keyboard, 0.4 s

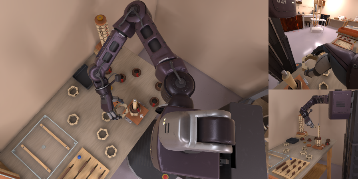R -62 825 182, 56 82 -12, -22 0 -98, 53, tips 12 6 105, 20 72 106, 5 72 105, -8 34 48, -18 34 43. Base. Camera 1083, 0 95 32, 100 0 0

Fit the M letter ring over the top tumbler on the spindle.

> d46 r36 w35 q4 x14
